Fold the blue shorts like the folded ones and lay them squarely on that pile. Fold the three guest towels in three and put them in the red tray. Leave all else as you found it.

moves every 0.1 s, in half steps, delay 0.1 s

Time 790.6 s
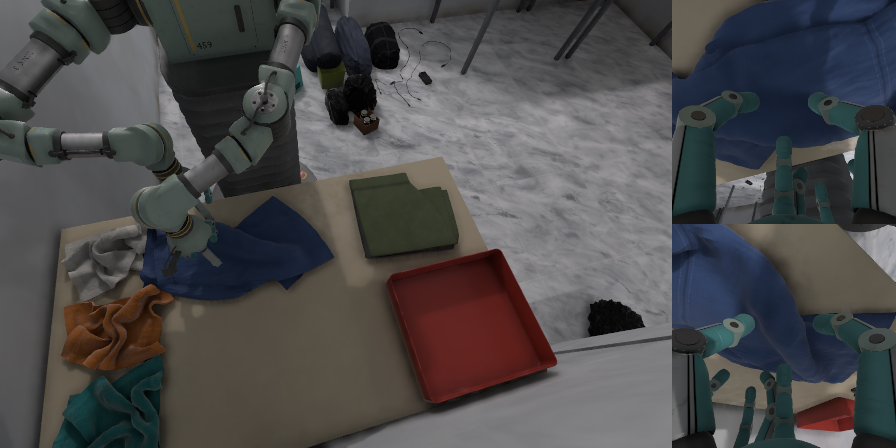C564 R419697354519597485595486529065t500460646i535520646m465520646e341622355 L427698326507600502404508473055t500535647i531482647m470483647e470629377

Re524438485
Re529436486
Re532438487
Re525452491
hold
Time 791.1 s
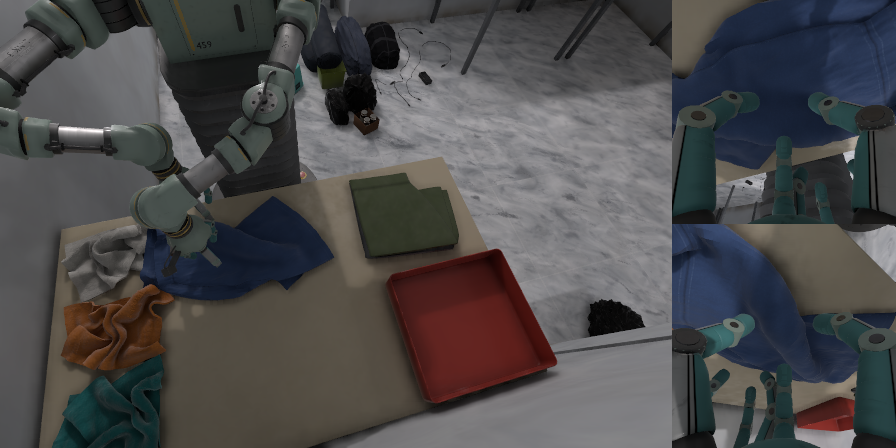C564 R419697354519597485595486529065t500460646i535520646m465520646e347608351 L427697326507600502404508473055t500535647i531482647m470483647e470629377

hold
hold
R499496503500498500500t500498500i502501500m498501500 L503494505500498500500t500501500i501500500m499499500
R499494503501496502500t500497500i502502500e496504502 L507492508498496501500t500503500i502499500m497499500
R496490502499492503500e489504504 L513486511498492501500
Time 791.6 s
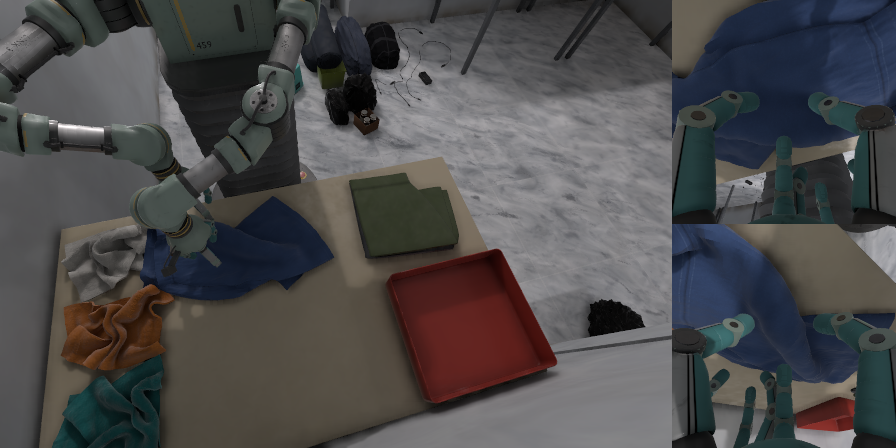C564 R419697354519597485594486530066t500459646i536520646m464521646e349604351 L427697326508600502404508472055t500536647i531482647m469482647e470629377

R496486500500488504500e489498504 L518480515499488503500m498499500
R492482502501484506500e485500506 L520474521499484503500
R489478501502482508500e483500507 L524470523499480503500
R489476501502480508500e483498507 L526470527497478504500
R487478500503478510500e485498506 L527470529498478505500
